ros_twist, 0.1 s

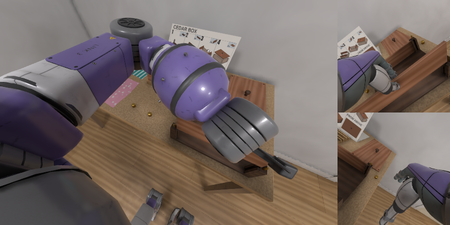R 396 -332 246, 0 0 -100, 100 0 0, 96, tips 15 -12 123, 21 106 124, 4 106 125, -13 107 122. L 358 -44 181, 0 -4 -100, -100 10 -1, 3, tips 15 -36 125, 21 -54 126, 4 -53 125, -13 -51 122. Base. Head 29 54. Camera 145 35 518, 51 28 -81, 48 -88 0

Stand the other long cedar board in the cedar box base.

right_twist: {linear: {x: 0.000, y: 0.000, z: 0.000}, angular: {x: 0.00, y: 0.00, z: 0.00}}
right_gripper: {position: 0.096}
right_thumb: {thumb_x: 0.000, thumb_y: 0.000, thumb_z: 0.000}
right_index: {index_x: 0.000, index_y: 0.000, index_z: 0.000}
right_middle: {middle_x: 0.000, middle_y: 0.000, middle_z: 0.000}
right_ring: {ring_x: 0.000, ring_y: 0.000, ring_z: 0.000}
left_twist: {linear: {x: 0.003, y: -0.002, z: -0.013}, angular: {x: 0.08, y: -0.01, z: 0.00}}
left_gripper: {position: 0.000}
left_thumb: {thumb_x: 0.000, thumb_y: 0.000, thumb_z: 0.000}
left_index: {index_x: 0.000, index_y: 0.000, index_z: 0.000}
left_middle: {middle_x: 0.000, middle_y: 0.000, middle_z: 0.000}
left_ring: {ring_x: 0.000, ring_y: 0.000, ring_z: 0.000}
cmd_vel: {linear: {x: 0.000, y: 0.000}, angular: {z: 0.00}}
head: {pan: 0.00, tilt: 0.00}
